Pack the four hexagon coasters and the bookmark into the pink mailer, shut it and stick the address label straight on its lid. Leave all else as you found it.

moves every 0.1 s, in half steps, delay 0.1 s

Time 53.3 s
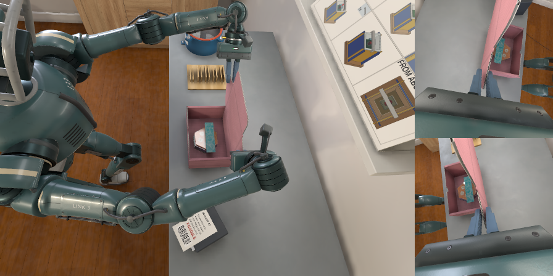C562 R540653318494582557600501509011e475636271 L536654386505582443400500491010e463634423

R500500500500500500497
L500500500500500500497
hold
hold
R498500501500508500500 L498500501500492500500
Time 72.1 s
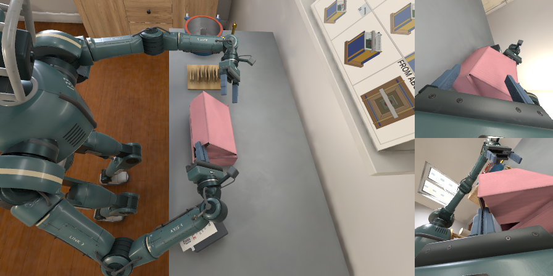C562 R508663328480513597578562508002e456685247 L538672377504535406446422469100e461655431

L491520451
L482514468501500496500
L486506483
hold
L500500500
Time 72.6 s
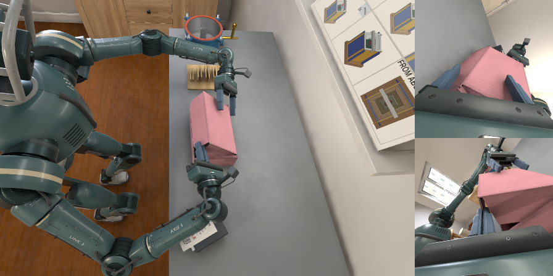C562 R508663328480513597578562508002e456685247 L536675367506535407444424468100e459658434

hold
R500500500499500503514
R496496499497500516500
R491492499495500531500
R491492499495500537500
R491490499495500537500
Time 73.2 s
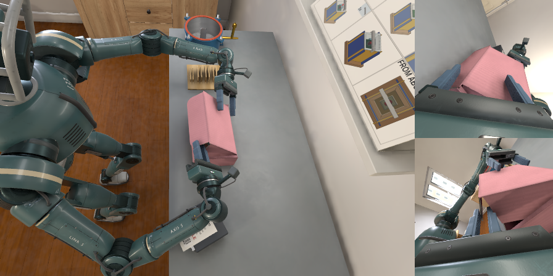C562 R507661328478512597570571507016e456684246 L536675367506535407444424468100e459658434

R492488496496500535500
R494486489498500532500
R502484468498500520500
R509480449495502506500
R513474454487510498500
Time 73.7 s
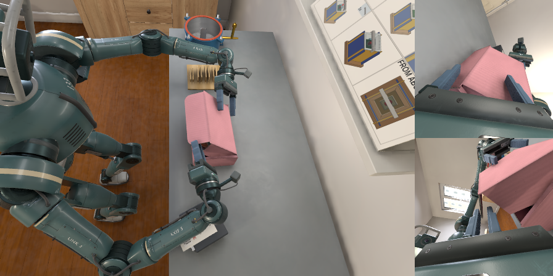C562 R506658325475508597547588505016e456682244 L536675368506535407444424468100e459658434

R511470474477516493500
R507468489470520493500
R505470496468520493500
R506470500468522491500
R506472505468522491500
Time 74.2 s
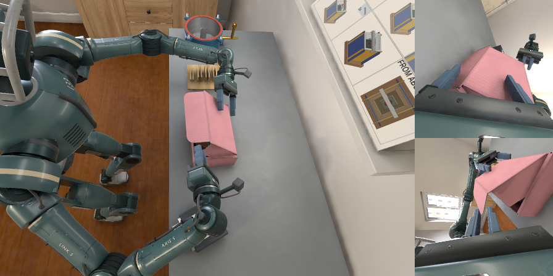C562 R508650318492532594550583476016e455668235 L536675367506535406444424468100e459658434

R502480512470520493500
R498488521470520493500
R493494532470522493500
R489496539468522491500
R490500543468520491500
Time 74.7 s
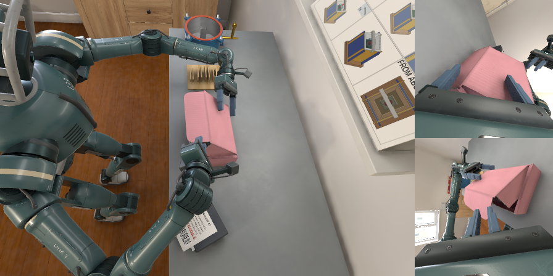C562 R508646323511555583547570447016e458659235 L536675367506535406444424468100e459658434

R490502543468520493500
R490502541470522493500
R490500541470522493500
R488500542468520493500
R488500542468520493500
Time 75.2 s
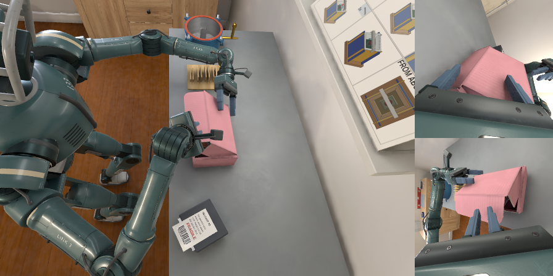C562 R506646334530575559538548421016e465646244 L536675367506535406444424468100e459658434

R488498542468522493500
R489498539468522493500
R489498539468522491500
R487498540470522491500
R487496540470520493500
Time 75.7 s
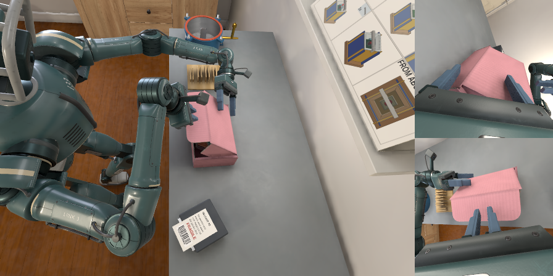C562 R503646345544586527522519404016e472631263 L536675367506535406444424468100e459658434

R488496535471518494500e493440578
R494498521482512495500e489454545
hold
hold
hold
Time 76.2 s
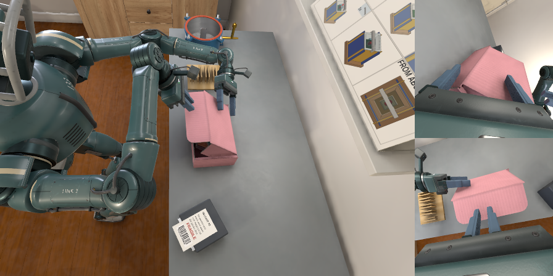C562 R501646352550586504509499400016e471620278 L536675368506535406444424468100e459658434

R499522509501496502500
R500542515501494502500
R501548510
R501540502
R502538499
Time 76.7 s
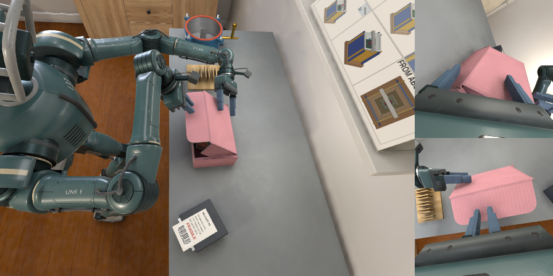C562 R501652354549587506512500401016e472624278 L536675367506535406444424468100e459658434

R506536500
R511534501
R513530502
R513526502
R515526502 L500500500
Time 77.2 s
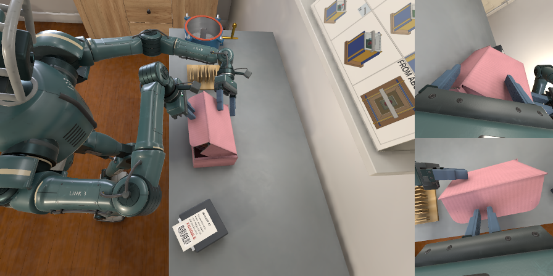C562 R503661354549587506512500401016e474628277 L536675367506535407444424468100e459658434

R513534502 L496502499505504494500
R513542500 L491504499507508489500
R513542502 L491504499509508489500
R515536502 L491506499508508487500
R509528501 L489508497507506481500
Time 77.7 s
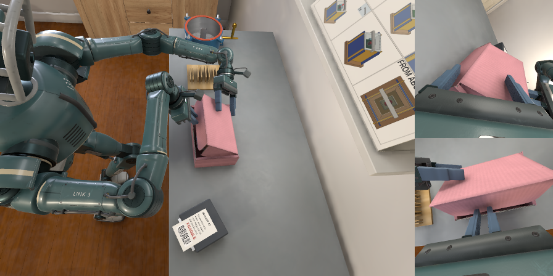C562 R506670355549587506512500401016e475633277 L535675367505539408438429467101e459657435

R502524499 L489512497505502477500
R493520498 L489512497505502475500
R489516497 L489514497507502475500
R486508496 L489514497505502475500
R482500495499500498500 L491514499505502475500e482506522
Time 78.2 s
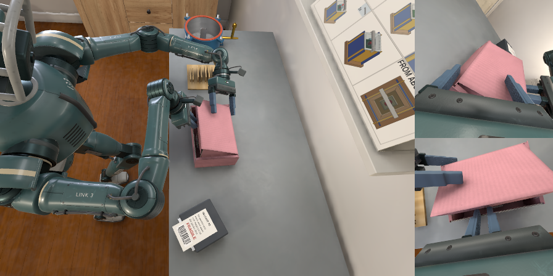C562 R505676355549587506512500401016e475636277 L533677367512541410424445465101e455659440

R467490496 L493516498505502475500e483506520
R458480492 L495516497504500474500
R481466487 L497516499504500474500
R519460486 L500516500504500474500
R551476495 L500516500505500475500
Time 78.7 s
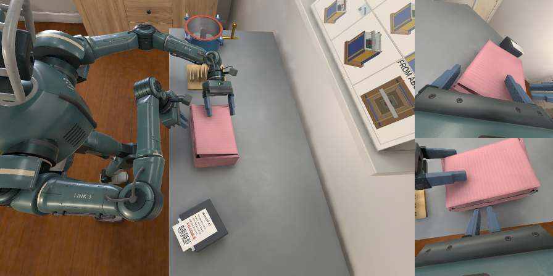C562 R497673353550586506512500401016e475634275 L531679367522540411413466464100e451661446

R564504503 L500514500504500480500
R548530506 L502508499502500487500
R526544502 L504506501501500497500
R509548501 L507500502500500513500
R502546499 L509492503497500524500
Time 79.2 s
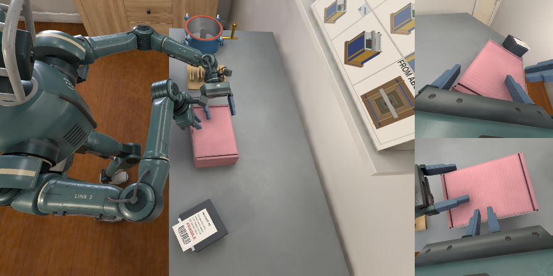C562 R509675353549587506512500401016e475636275 L531681367527538411409479463100e449664447

R500528500 L510480505497500524500
R498512501 L508470512499500517500
R496494499 L505462522502500499500
R489468499 L500452527502500485500
R474434498 L495446531503500476500
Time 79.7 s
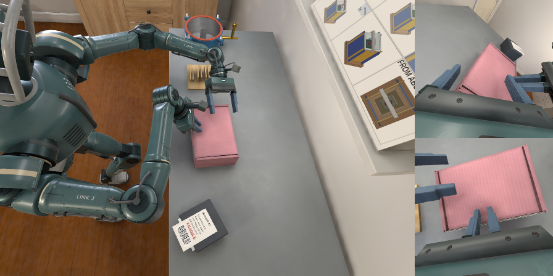C562 R509679352550587506512500401016e475639275 L533675369521540411413466464100e452659445

R461422496 L494450529503500476500
R472450496 L497470518502500485500
R491482499
L502500499
R500500500
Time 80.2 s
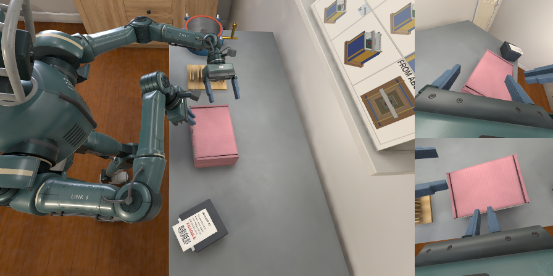C562 R503666352550587506512500401016e474632275 L533665375527538412409480463100e449657450

B499500499
B491499493
B481499483
B475499478
B481499483
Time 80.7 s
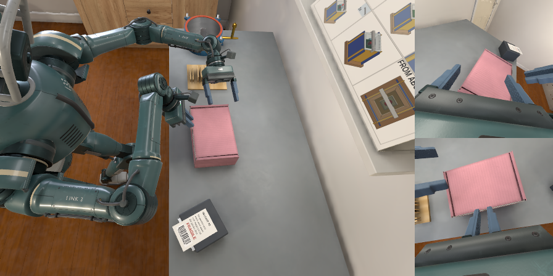C562 R500666349550587504510500400016e469632272 L530666371525538411408480465100e448657447

hold
hold
hold
hold
hold
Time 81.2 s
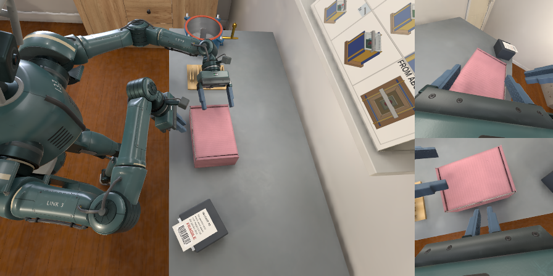C562 R495666344550587503507500400016e462632269 L526665366523538410407480468100e446657445

L500500500
hold
hold
R499498475492488494524 L491496524510496499460
R498496448484476490500 L481492548522494497460
R499494435482470489500 L476486558526492496460
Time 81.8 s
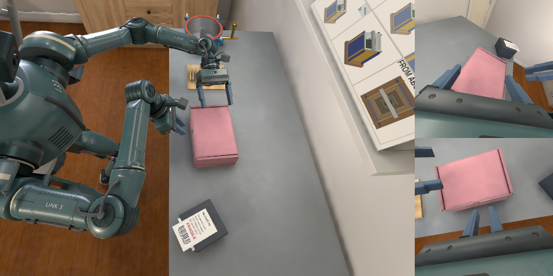C562 R495666341552585503513495401027e462632267 L525665370525542413408482465094e445656446

R500496439482470489500 L478488557527492498460
R500496439481470487500 L479490559527492498460
R498496440481470487500 L476490558527492498460
R498496440482470489500 L476488558527492498460
R498496440482470489500 L479488555524494497460
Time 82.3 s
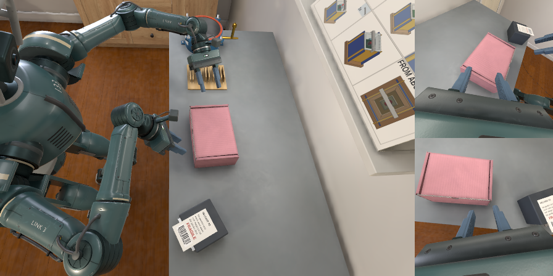C562 R494665324561579504538476411040e456631250 L519662385532561428411495456049e437647455

R498496440483470486500 L487494533514496498460
R498496440483470486500 L495498512506498500464
R498496442482470489500 L500500500
R498496442482470489500
R498496442481472487500
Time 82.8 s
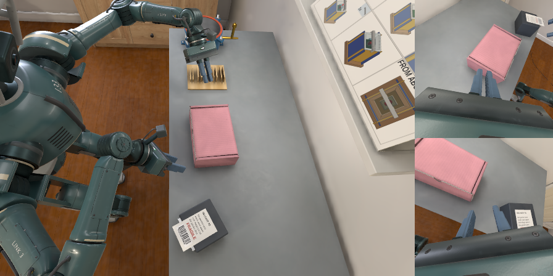C562 R494663308567573510557457430040e444634232 L516660391535567435412500453004e433644458

R498498440481472487500
R496500440482470489500
R497502442482470489500
R497504442481470487500
R498504442481470487500
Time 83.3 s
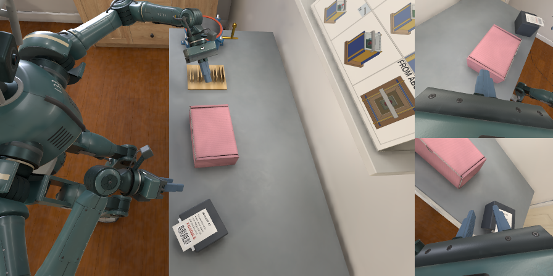C562 R493663292572567517567440456040e427639216 L516660391535567435412500453000e433644458

R498506440482470489500
R496508440482470489500
R496510440481470487500
R497510442483470486500
R497512442481470487500
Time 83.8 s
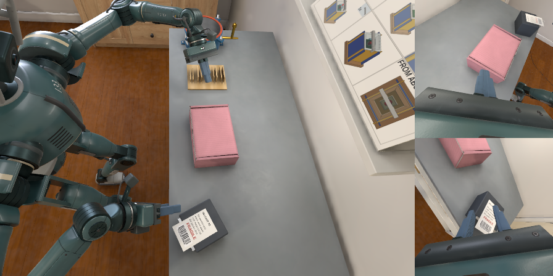C562 R491665277574562526567427487040e405645207 L516660391535567435412500453000e433644458

R496512440481470487500
R496514440481470487500
R495514443481470487500
R494516441481470487500
R495514445482472489500e461508502
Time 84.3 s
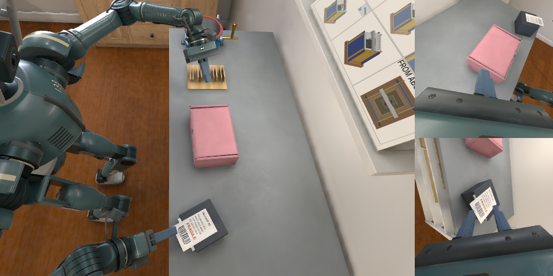C562 R490669261572559536557420517040e387648205 L516660391535567435412500453000e433644458

R497508465487482493500e480508502
Re494504500
hold
hold
hold
hold
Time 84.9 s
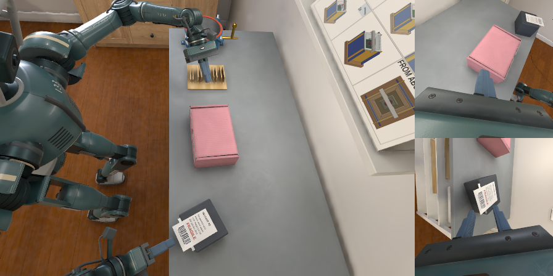C562 R489670255570559540551419529040e382649205 L516660391535567435412500453000e433644458

R509524508501500497500
R517544515503500495500
R525542519503500495500
R527526519503500495500
R529512518
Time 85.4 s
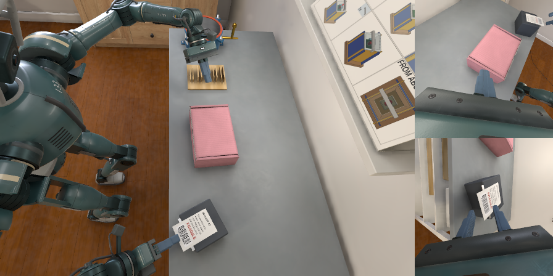C562 R494677258572556541549417527040e385649205 L516660391535567435412500453000e433644458

R526502515501500497500
R516496510
hold
hold
hold
R500500500500500500497
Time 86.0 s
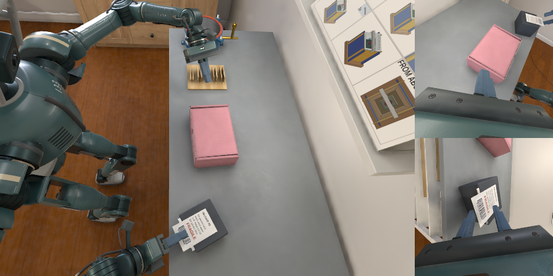C562 R498678261573555541548416527040e390649205 L516660391535567435412500453000e433644458

R500500500500500500497
R500500500500500500497
hold
R500500500500500500497
hold
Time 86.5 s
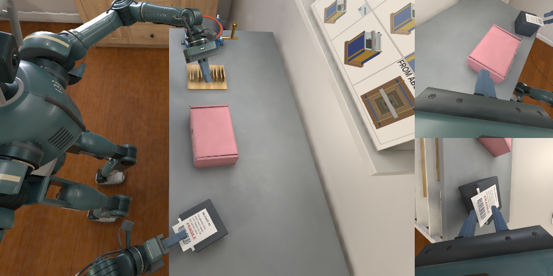C562 R498678261573554541548416527034e390649205 L516660391535567435412500453000e433644458

R500500500500500500497
hold
R500500500500500500497
hold
R500500500500500500497
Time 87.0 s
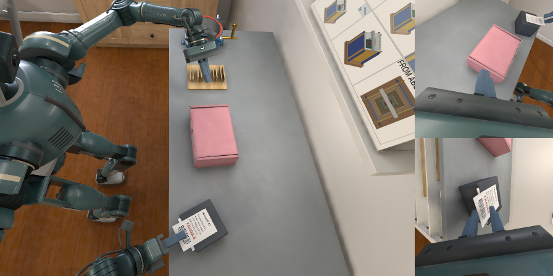C562 R498678261573554541548416527025e390649205 L516660391535567435412500453000e433644458

hold
R500500500500500500497
hold
R500500500500500500497
hold
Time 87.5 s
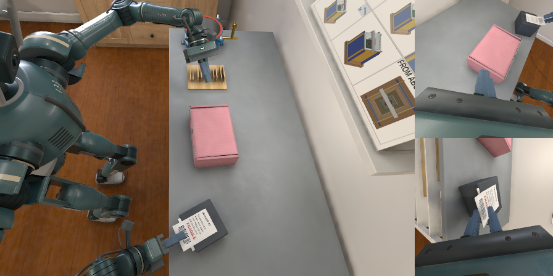C562 R498678261573554541548416527019e390649205 L516660391535567435412500453000e433644458

R500500500500500500497
hold
R500500500500500500497
hold
R500500500500500500497
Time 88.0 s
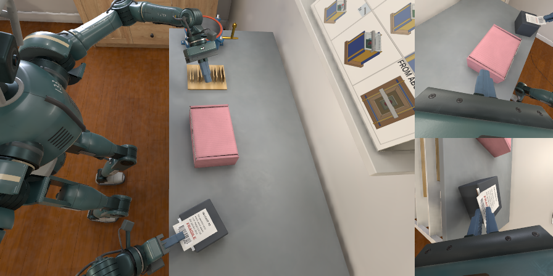C562 R498678261573555541548416527010e390649205 L516660391535567435412500453000e433644458

hold
R500500500500500500497
hold
R500494500
R502478499
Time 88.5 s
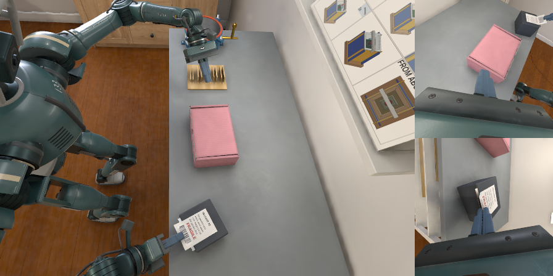C562 R498677261574554541547416527000e391648205 L516660391535567435412500453000e433644458

R500446500501500497500
R497416497506500492500
R496408514507502487500
R501416542507506487500
R509444575505508490500
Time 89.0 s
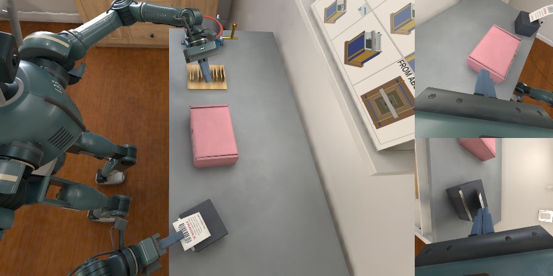C562 R498662262576549542543413524000e390648205 L516660391535567435412500453000e433644458

R515478596504512492500e571484511
R517500608503512495500e590480518
R516504610503512495500e603478528
R518504610503514495500e616482541
R520502609503514495500e622484556
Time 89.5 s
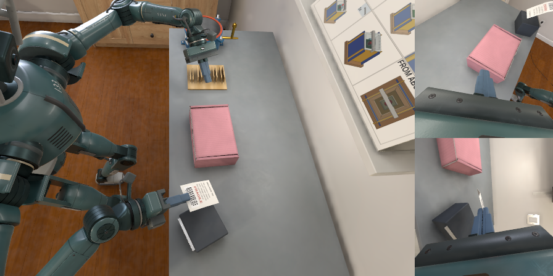C562 R502655289584542534539409517000e417643211 L516661391535567435412500453000e433644458

R518504610503514495500e623486570
R517506608501514496500e620488588
R518506610501512496500e611488599
R518504610501512496500
R517504608501512496500
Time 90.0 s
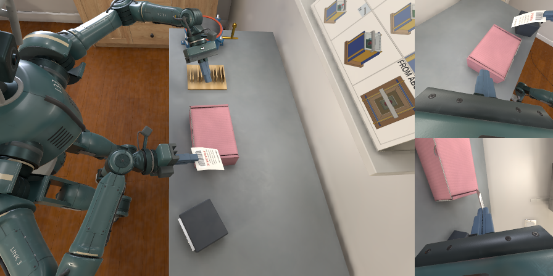C562 R507656316589539525537408511000e443640229 L516660391535567435412500453000e433644458

R518504610501512496500
R518506610503512495500
R516506610503512495500e545494629
R510502585501510497500
R504498541
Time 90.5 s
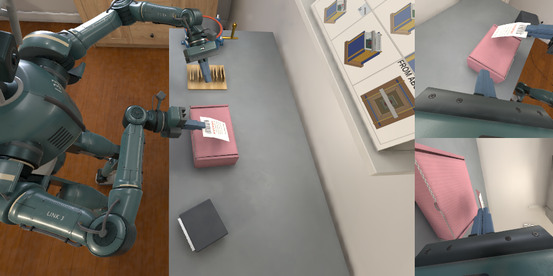C562 R513658345593535515534406505000e462639262 L516660391535567435412500453000e433644458

hold
hold
hold
R504526499500498500500 L517510467508504504500
R507548496 L535520432517508507500
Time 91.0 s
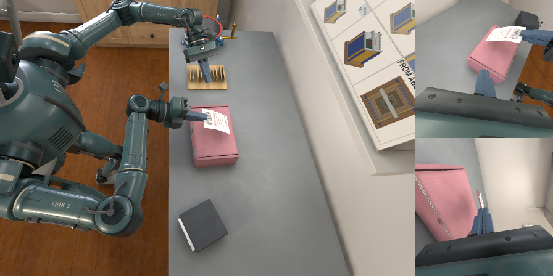C562 R513657350593535513534406505000e463638268 L516660391535567435412500453000e433644458

R504552492500498500500 L546526412522510510500
R495540497 L543524417522510510500e575472411
R489530499 L541522418519510509500e565470406
R489530499 L541522418519510509500e561480395
R489532497 L538526421517508507500e551490396
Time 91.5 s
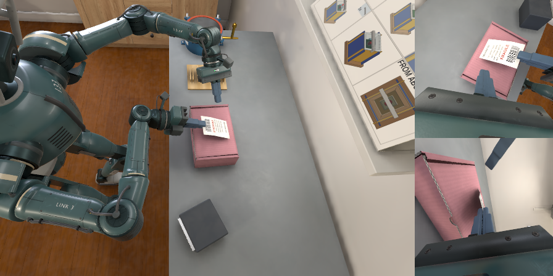C562 R513669349593534514534406505000e464645267 L528667368522581446407500462000e454638431

R489528499 L533530425514506506500
R492518500 L524538436509504503500
L512544446
R500500500 L506538471
L503530489
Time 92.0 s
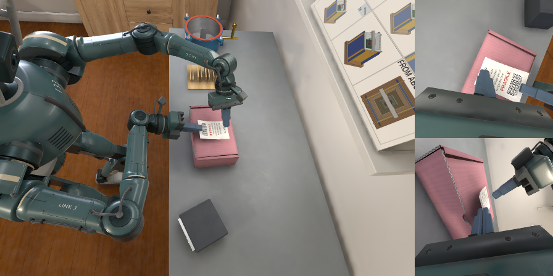C562 R511674349593534514534406505000e464647267 L534676351516587453406500466000e461639414

L501516497
hold
hold
R498500501500500500512
hold
